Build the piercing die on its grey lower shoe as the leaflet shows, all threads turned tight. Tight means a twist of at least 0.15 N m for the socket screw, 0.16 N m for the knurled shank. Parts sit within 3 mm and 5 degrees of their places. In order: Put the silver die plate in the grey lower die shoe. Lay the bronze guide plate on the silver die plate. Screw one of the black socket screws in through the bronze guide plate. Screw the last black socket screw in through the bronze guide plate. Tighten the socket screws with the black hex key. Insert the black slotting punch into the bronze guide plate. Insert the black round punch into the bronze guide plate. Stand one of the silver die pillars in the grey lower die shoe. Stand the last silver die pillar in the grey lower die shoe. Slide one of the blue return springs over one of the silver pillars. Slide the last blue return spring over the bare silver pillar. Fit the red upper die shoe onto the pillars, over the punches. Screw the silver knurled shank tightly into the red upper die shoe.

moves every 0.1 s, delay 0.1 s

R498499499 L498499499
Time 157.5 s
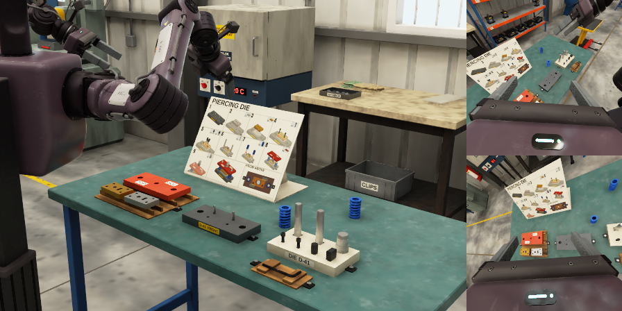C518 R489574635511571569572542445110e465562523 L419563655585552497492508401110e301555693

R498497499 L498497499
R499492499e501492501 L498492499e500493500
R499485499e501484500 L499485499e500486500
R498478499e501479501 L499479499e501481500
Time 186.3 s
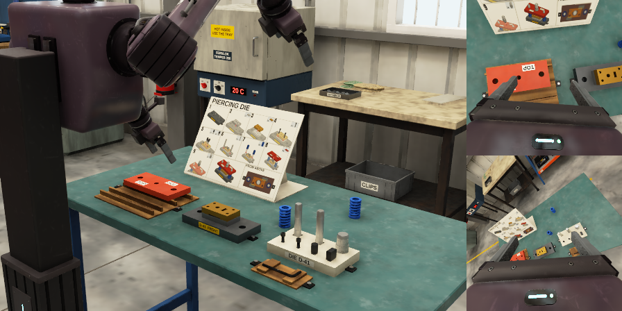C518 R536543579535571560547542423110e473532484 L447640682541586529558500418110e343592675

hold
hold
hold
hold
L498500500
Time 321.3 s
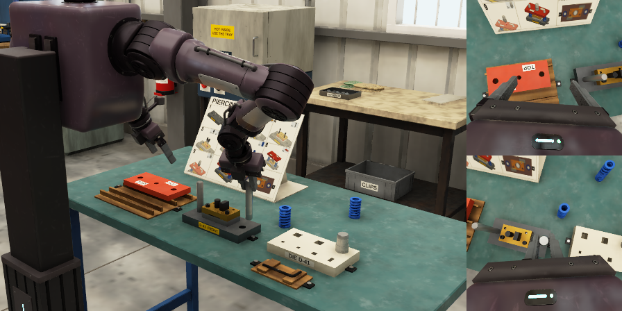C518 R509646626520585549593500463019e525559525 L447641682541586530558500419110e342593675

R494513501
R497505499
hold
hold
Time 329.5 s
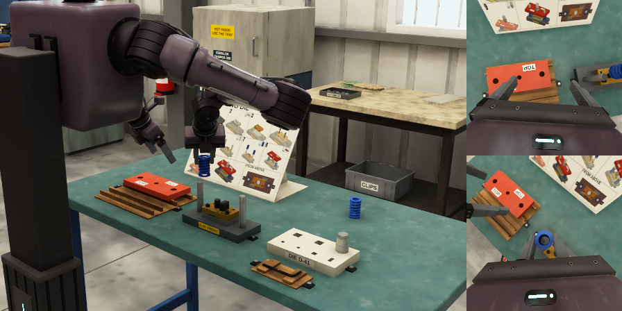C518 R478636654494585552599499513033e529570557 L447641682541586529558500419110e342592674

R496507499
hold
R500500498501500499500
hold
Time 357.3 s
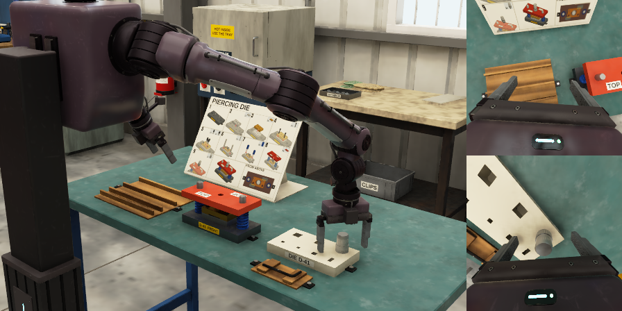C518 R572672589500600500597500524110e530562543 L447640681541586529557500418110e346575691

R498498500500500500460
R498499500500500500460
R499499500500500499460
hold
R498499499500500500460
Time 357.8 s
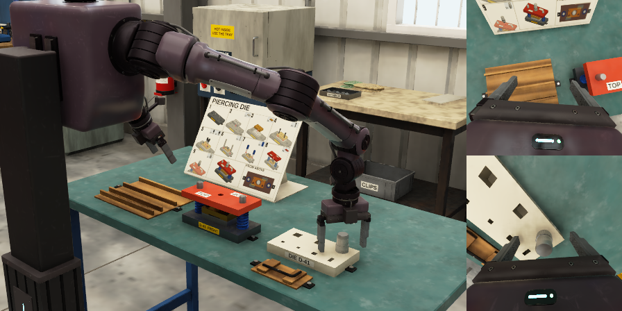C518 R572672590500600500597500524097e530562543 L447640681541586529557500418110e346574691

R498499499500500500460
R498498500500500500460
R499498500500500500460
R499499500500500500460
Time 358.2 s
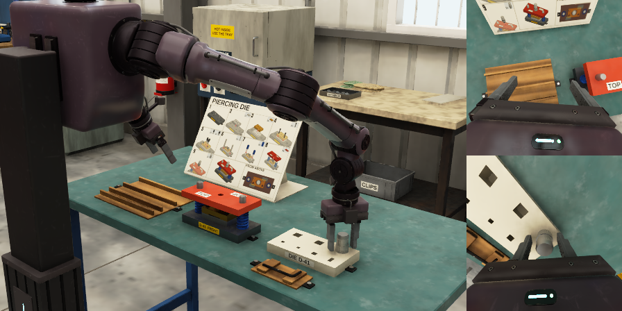C518 R571672589500600500597500524044e530561542 L447640681541586529557500418110e346574691

R498499500500500500463
hold
R498491500
R498480500500499500500
R494467503500496500500
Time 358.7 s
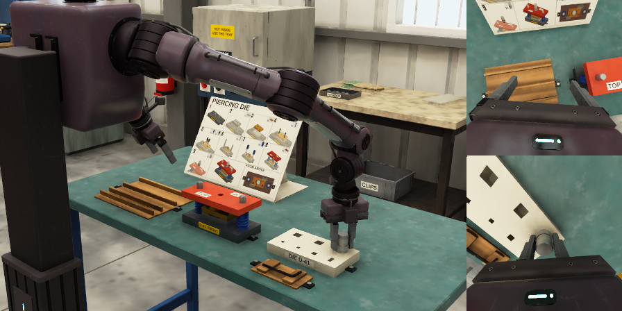C518 R571671589500600499597500524033e531561542 L447640681541586529557500418110e346574691

R485457508500491500500
R474456516500486499500
R463462523500483500500
R455472527500480500500
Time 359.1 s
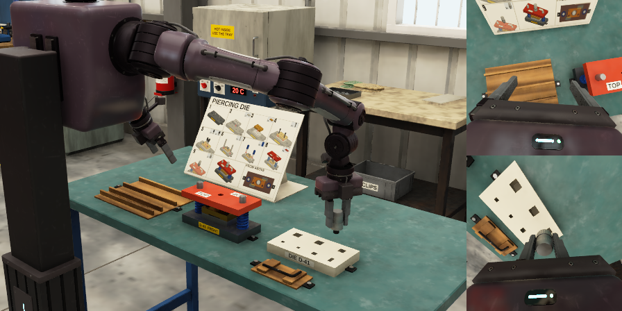C518 R566655593501600500593499537033e530554536 L447640681541586529557500418110e346574691

R453480529500478500500
R451485531500476501500
R450488531500475501500
R449490531500475500500e507497528
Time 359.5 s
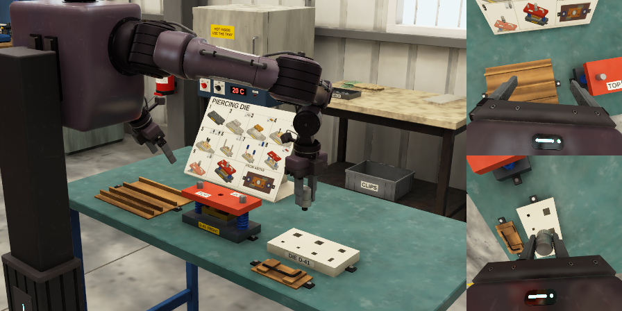C518 R545646606500600500576500565033e531553538 L447640681541586529557500418110e346574691

R448490531500475500500e508491534
R449490532500475500500e507487541
R449491531500476500500e505484546
R450492531500477500500e502481551 L498500500
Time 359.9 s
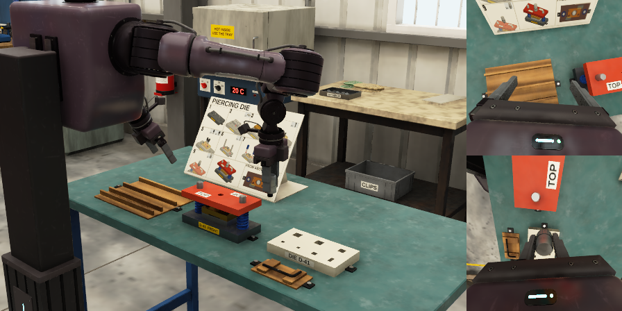C518 R521642621501600500541500591033e535548556 L447640681541586529557500418110e346574691

R450494530500479500500e498487551
R451501529500481500500e493498551
R453509528500484501500
R466515520501488501500
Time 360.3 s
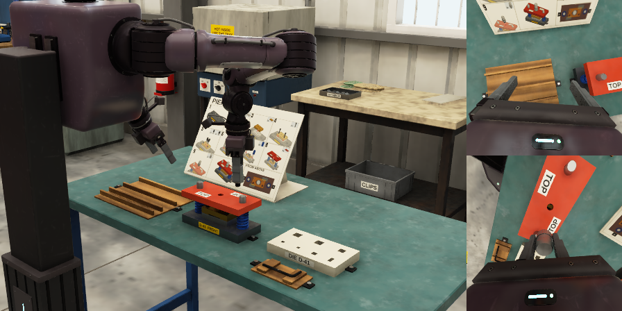C518 R502641633501600500514500599033e533545573 L447641682541586529557500418110e346574691

R482519510501493500500
R494515502501497500500
hold
hold
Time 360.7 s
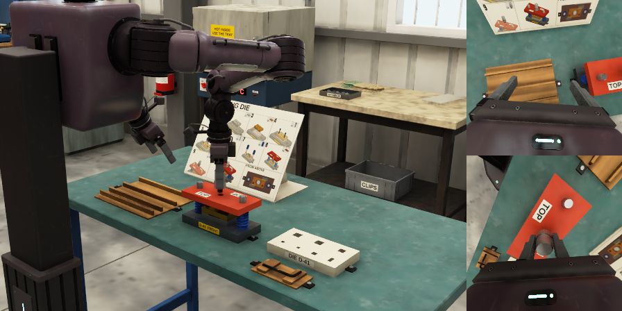C518 R492649639501600500502500600033e530550584 L447641682541586529557500418110e346574691

R500498499
hold
hold
hold
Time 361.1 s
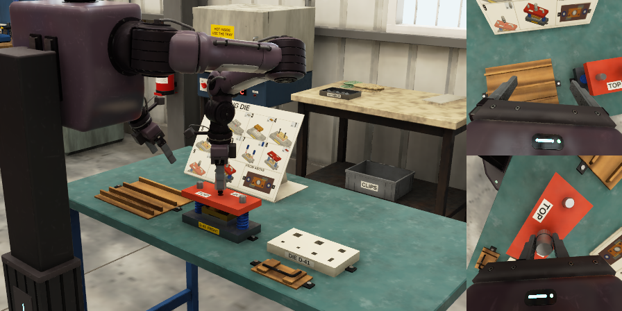C518 R492649639501600501502499600033e530550583 L447640682541586529557500418110e346574691

R500499498
hold
hold
hold
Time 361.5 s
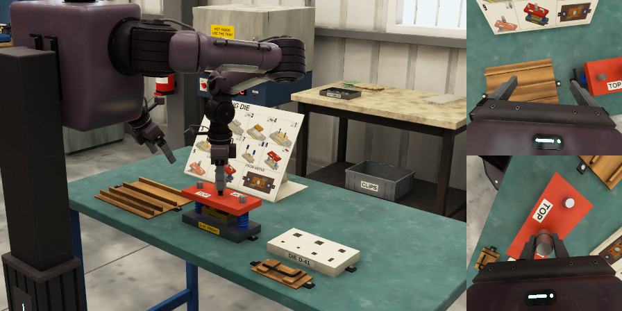C518 R492649639501600501502499600033e530550583 L447640682541586529557500418110e346574691

R500499499
R500499499499500500500
R500500498
R499502498
R499503498
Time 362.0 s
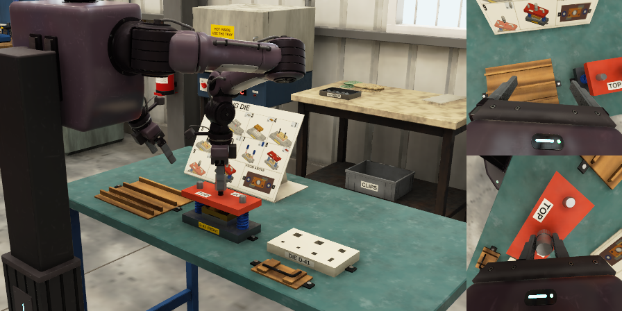C518 R492649639500600500502500600033e530550584 L447640682541586529557500418110e346574691

R500503499
R500504499
R499504499
R499502499
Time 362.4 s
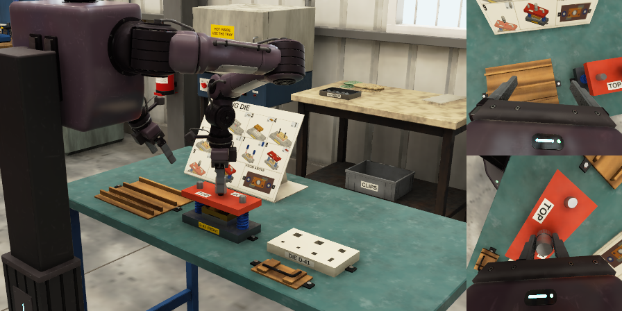C518 R492652639500600500502500600033e529551584 L447640682541586529557500418110e346574691

R500501499
hold
hold
R500501499500525500500
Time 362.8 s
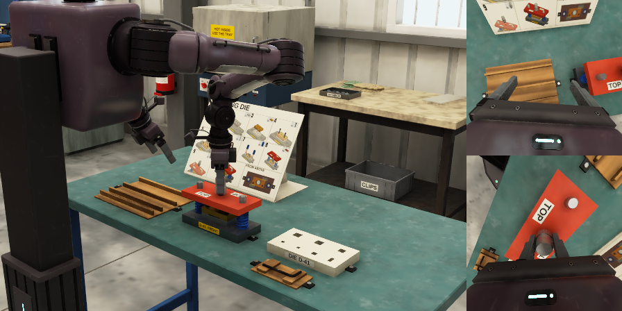C518 R492652639501600500502500600033e529551584 L447640682541586529557500418110e346574691

R499501499500549500500
R499501499500558500500
R499501499500559500500
R499501499500559500500e499504500
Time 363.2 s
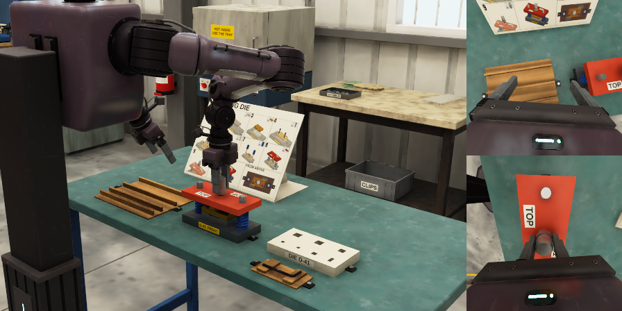C518 R492652639500600499565500576033e529555582 L447640682541586529557500418110e346575691

R499501499500559500500e500499501
R499501499500559500500
R499501499500559500500e500501500
R499501499500560500500
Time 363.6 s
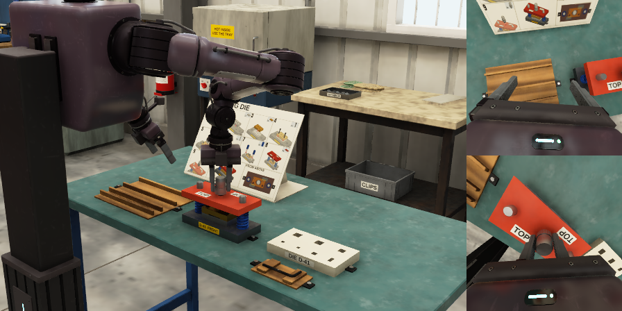C518 R492652639500600500600500497033e529557581 L447641682541586529557500418110e346575691

R499501499500559500500e499501501
R499501499500559500500e499500502
R499501499500559500500
R499501499500558500500e499501502
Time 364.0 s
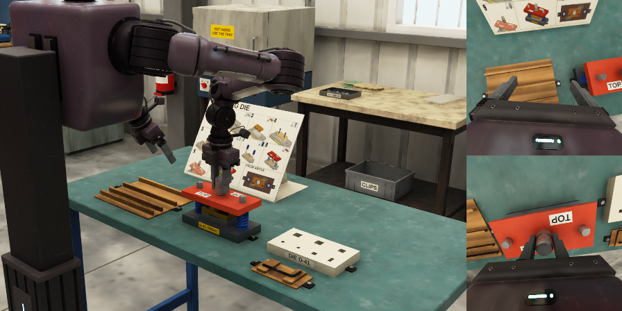C518 R492652639499600500560500420033e529557581 L447641682541586529557500418110e346574691

R499501499500558500500
R499501499500559500500e499502501
R500501499500559500500e499499503
R500501499500558500500
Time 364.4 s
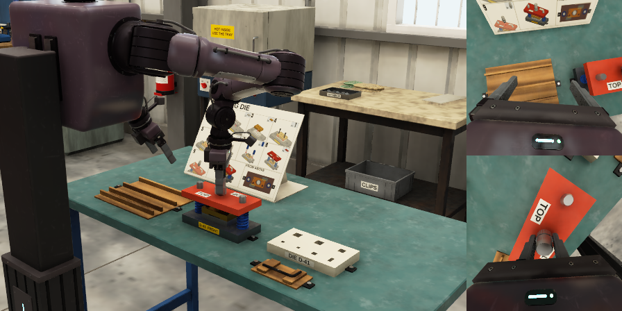C518 R492652639500600500476500403033e529557581 L447640682541586529557500418110e346574691

R500501499500558500500e499499503
R500501499500559500500
R500501499500559500500e499499503
R500501499500559500500e499500503
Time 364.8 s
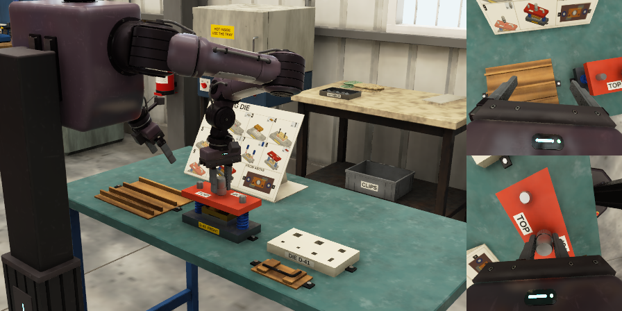C518 R492652639500600501405500468033e529557581 L447640682541586529557500418110e346575691

R500501499500554500500e499501502
R500500499500533500500
R500500499500512500500
hold
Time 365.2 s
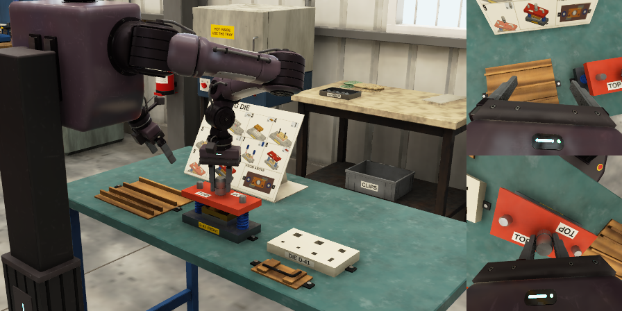C518 R492652639500600501402500519033e529557581 L447640682541586529557500418110e346575691

hold
R500499499
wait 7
R500499499500500500510
R500499499500500500507
hold
hold
